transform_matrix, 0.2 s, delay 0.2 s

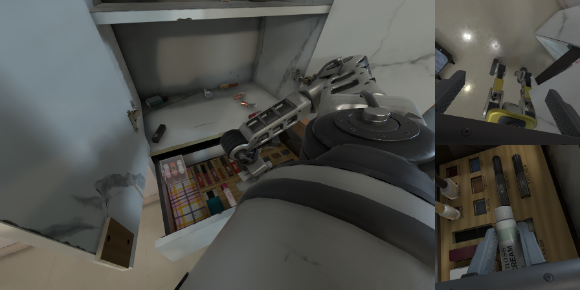R 183 -417 877, -25 -56 -79, -89 46 -5, 30. L 385 165 1270, 0 -2 -100, 9 -100 2, 110. Base. Head -50 45. Camera 92 -62 1314, 45 -54 -71, -77 -64 0
right matrix: -0.389 -0.888 -0.245 0.183 -0.691 0.457 -0.560 -0.417 0.610 -0.048 -0.791 0.877; gripper: 0.030
left matrix: 0.996 0.086 -0.001 0.385 0.086 -0.996 -0.019 0.165 -0.003 0.019 -1.000 1.270; gripper: 0.110
base: 0.000 0.000 0.000
head: -0.874 0.785

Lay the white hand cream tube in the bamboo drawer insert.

right matrix: -0.350 -0.890 -0.291 0.175 -0.683 0.455 -0.571 -0.396 0.641 -0.001 -0.768 0.856; gripper: 0.024
head: -0.872 0.785
